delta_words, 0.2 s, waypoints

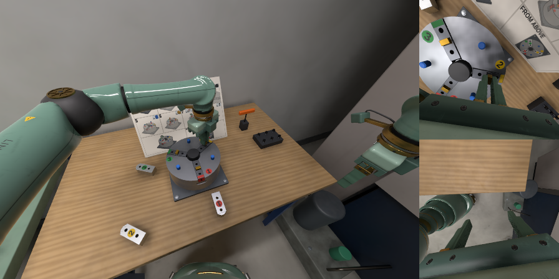R 387 339 192, 0 100 0, 86 0 51, 80. L -20 403 380, 0 100 1, 65 -1 76, 9. Base. Camera 536, 0 72 69, 100 0 0

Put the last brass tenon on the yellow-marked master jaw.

R up 1 near 1 cw 1 L down 3 tipaway 0 close 9 B500500499
